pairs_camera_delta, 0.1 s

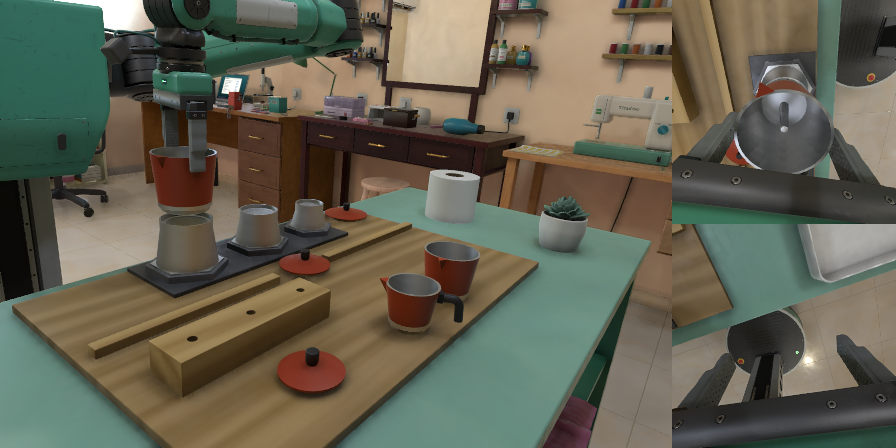R -524 -117 485, -6 95 30, -74 16 -65, 110. L -225 -99 709, -6 95 31, -60 -28 75, 93. Base. Camera 337, 6 -95 -31

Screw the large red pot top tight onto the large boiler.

R: position x=+0 y=+0 z=+0 | L: position x=+0 y=+1 z=+1 grip=-10 | base forward=+0 left=+0 turn_left=+0.0
